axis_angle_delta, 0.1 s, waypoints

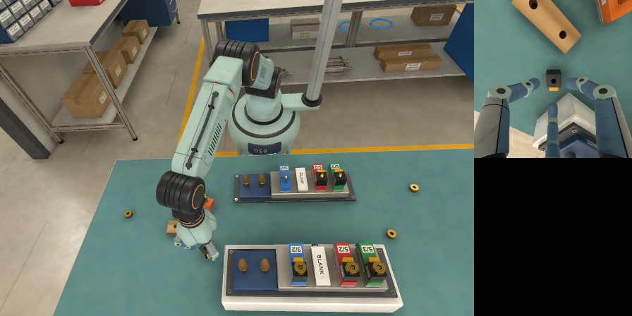R 560 -177 65, 0 0 -100, -19 98 0, 49, tips 0 -32 147, 28 16 146, -28 16 147. Base. Camera 857 -22 758, -65 -8 -76, -3 100 -8

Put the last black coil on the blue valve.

position: 0.0 0.0 -0.8; rotation: 0.28 -0.96 0.08 0.3; gripper: 4.9; thumb: 0.0 0.0 0.0; index: 0.0 0.0 0.0; middle: 0.0 0.0 0.0
base: 0.0 0.0 0.0
